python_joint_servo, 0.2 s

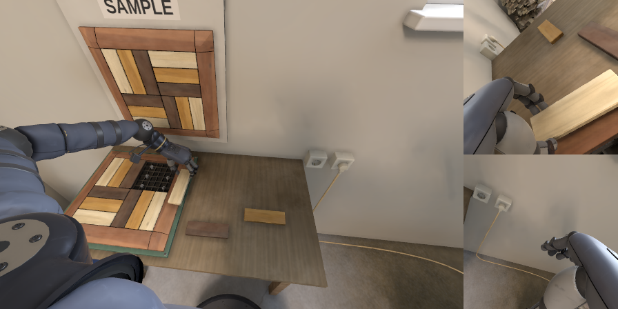R joints 102 95 -69 134 -91 86 -141, 381 -360 386, 0 0 -100, 100 0 0, 96, tips 15 -12 123, 21 106 124, 4 106 125, -13 107 122, -28 104 102. L joints 68 75 -95 86 132 -52 -88, 456 382 70, 2 -5 -100, -25 97 -5, 41, tips 15 -19 124, 24 -74 125, 7 -75 125, -10 -43 56, -22 -41 51. Torso joints 764. Base. Head 24 47. Camera 123 33 655, 62 28 -73, 41 -91 0
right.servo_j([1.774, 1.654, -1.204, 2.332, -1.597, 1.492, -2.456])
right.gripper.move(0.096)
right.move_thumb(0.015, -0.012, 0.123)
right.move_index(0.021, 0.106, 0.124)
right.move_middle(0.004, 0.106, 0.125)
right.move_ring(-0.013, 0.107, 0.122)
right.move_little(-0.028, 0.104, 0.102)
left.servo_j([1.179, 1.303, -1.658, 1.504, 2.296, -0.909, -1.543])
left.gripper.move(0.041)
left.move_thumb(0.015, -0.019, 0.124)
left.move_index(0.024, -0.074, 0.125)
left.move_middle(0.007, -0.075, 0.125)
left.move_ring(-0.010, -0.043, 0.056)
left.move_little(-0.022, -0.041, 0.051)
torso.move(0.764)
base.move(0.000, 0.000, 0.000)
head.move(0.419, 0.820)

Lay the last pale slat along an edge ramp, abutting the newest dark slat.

left.servo_j([1.161, 1.340, -1.649, 1.498, 2.311, -0.824, -1.459])
left.gripper.move(0.026)
left.move_thumb(0.017, -0.048, 0.116)
left.move_index(0.022, -0.059, 0.122)
left.move_middle(0.005, -0.060, 0.121)
left.move_ring(-0.010, -0.042, 0.056)
left.move_little(-0.021, -0.041, 0.052)
